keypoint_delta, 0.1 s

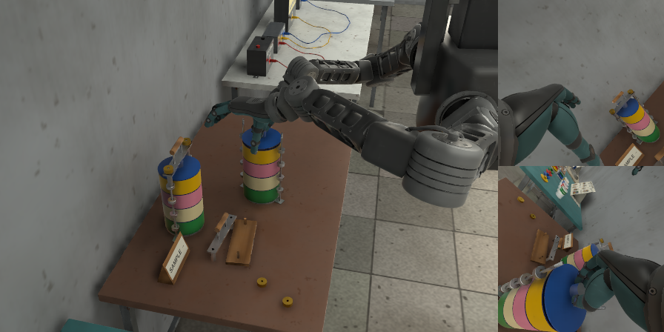R 34 869 1414, -33 92 21, -64 -6 -76, 20, tips 15 28 124, 24 63 125, 6 64 125, -10 43 56. L -41 650 1042, -41 91 11, 79 41 -46, 96, tips 15 12 123, 21 -106 124, 4 -106 125, -13 -107 122. Base. Camera 1125, -1 58 81, 100 1 0

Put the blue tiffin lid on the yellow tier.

R500503500490499489510501511t502520494i498491497m500490496r500500500 L500500500t500500500 B500500500
